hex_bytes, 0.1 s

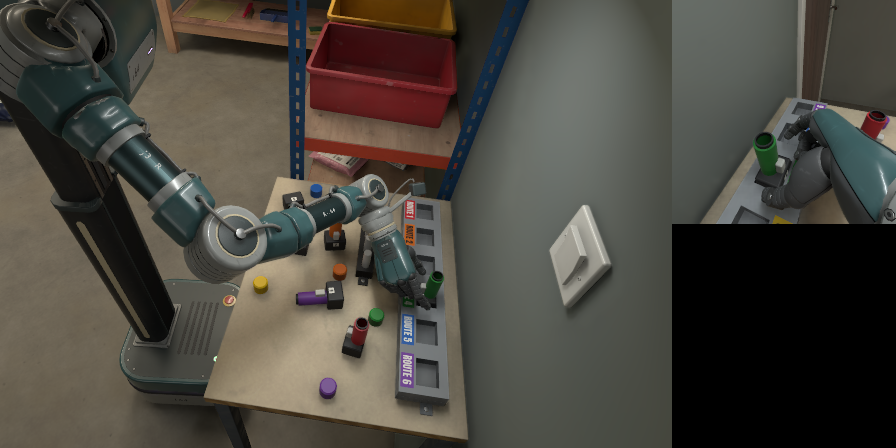R 228 709 462, 64 76 -10, -5 -8 -100, 49, tips 15 3 124, 15 91 125, 6 44 73, -10 40 65, -21 39 58. Base. Camera 786, 5 75 66, 100 -7 0

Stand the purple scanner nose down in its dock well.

7EF8037C17E981671B8347FF80C801800800800800800800800800800800800800800800800
